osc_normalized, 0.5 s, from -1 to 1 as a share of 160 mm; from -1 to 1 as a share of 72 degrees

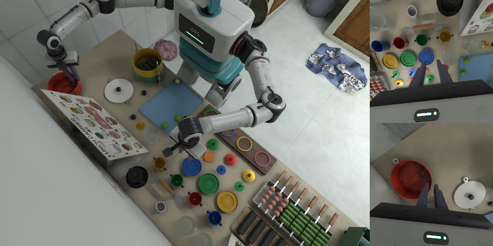R 617 -360 90, 0 0 -100, -79 61 0, 17. L 540 320 178, 0 0 -100, 0 -100 0, 36. Base. Camera 750 466 1045, -32 -26 -91, -69 73 4

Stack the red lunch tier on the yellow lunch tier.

[-0.005, -0.006, -0.248, 0.000, 0.000, 0.000, 0.73, 0.000, 0.000, 0.000, 0.000, 0.000, 0.000, 0.43, 0.000, 0.000, 0.000]
